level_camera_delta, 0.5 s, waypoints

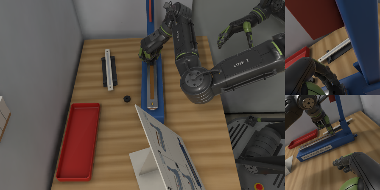R 330 707 810, -24 47 -85, -94 10 32, 96, tips 15 -12 123, 21 106 124, 4 106 125, -13 107 122, -28 104 102. L -1 745 798, 1 100 1, 98 -1 19, 19, tips 15 -28 124, 24 -61 126, 6 -63 125, -9 -40 59, -21 -41 54. Base. Camera 839, -4 78 63, 100 5 0

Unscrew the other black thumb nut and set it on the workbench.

R500500499500500500500t500500500 L500494500500500500485t502487496i499508498m500507497r499499498l500499498 B500500499
